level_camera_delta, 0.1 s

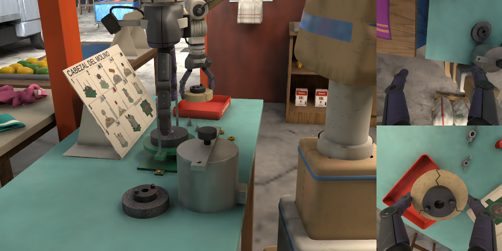R 21 431 1465, 0 100 0, -89 0 -46, 102, tips 0 -60 147, 0 59 147. L -35 193 585, 0 100 0, 3 0 100, 126, tips 0 75 146, 0 -74 147. Base. Camera 522, -1 36 93, 100 3 0

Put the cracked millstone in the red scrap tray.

R507503530500500500485t500543496i500437486 L500500500 B500500500
